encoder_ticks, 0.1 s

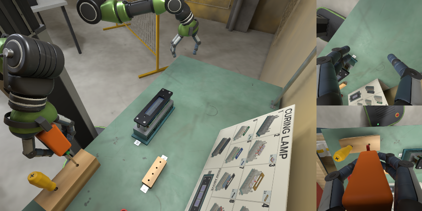R joints 8 -32 133 -40 -104 -89, 234 -311 224, 0 1 -100, 30 95 1, 36, tips 0 -27 145, 12 26 146, -12 26 146. L joints 3 0 104 -12 -67 -161, 524 266 207, -1 -1 -100, 93 37 -2, 87, tips 0 53 146, 12 -52 147, -12 -51 146. Torso joints 839. Base. Camera 543 -471 622, -13 66 -74, 98 20 1
2137,1679,3557,1589,867,1035,36,0,-27,145,12,26,146,-12,26,146,2085,2051,3228,1909,1290,221,87,0,53,146,12,-52,147,-12,-51,146,839,0,0,2048

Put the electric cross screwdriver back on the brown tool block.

2129,1670,3543,1593,880,1057,21,0,-5,137,12,7,140,-12,7,140,2085,2050,3228,1909,1290,221,88,0,53,145,12,-52,146,-12,-52,146,839,0,0,2048
